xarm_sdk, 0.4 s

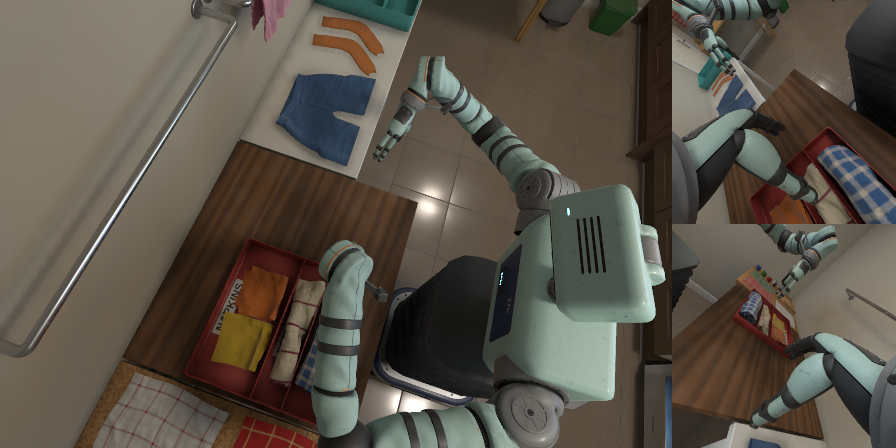R 441 -310 202, 9 21 -97, 34 91 22, 81, tips 13 -10 103, 18 89 104, 3 90 105. L 442 51 222, 0 26 -97, 0 97 26, 81, tips 12 11 103, 18 -87 105, 3 -90 105. Base. Camera 466 278 1024, 4 -38 -92, -95 -31 8
right.set_servo_cartesian([441.4, -309.6, 202.0, 167.1, 0.5, 159.6])
right.set_gripper_position(850)
right.move_thumb(12.6, -10.3, 103.3)
right.move_index(17.6, 89.0, 103.9)
right.move_middle(3.3, 89.5, 105.0)
left.set_servo_cartesian([441.8, 51.2, 221.9, 164.9, 0.0, 179.8])
left.set_gripper_position(850)
left.move_thumb(12.3, 10.6, 103.1)
left.move_index(18.0, -86.8, 105.0)
left.move_middle(3.1, -89.9, 105.4)
base.move(0.0, 0.0, 0.0)

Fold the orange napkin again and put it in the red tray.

right.set_servo_cartesian([442.4, -309.7, 201.4, 167.0, 0.5, 159.6])
right.move_thumb(12.6, -9.6, 103.1)
right.move_index(17.5, 88.4, 104.2)
right.move_middle(3.4, 90.0, 104.8)
left.set_servo_cartesian([442.9, 51.1, 221.4, 164.9, 0.0, 179.8])
left.move_thumb(12.3, 11.0, 103.6)
left.move_index(18.1, -88.7, 104.2)
left.move_middle(3.2, -90.1, 105.4)
base.move(-0.2, 0.0, 0.0)
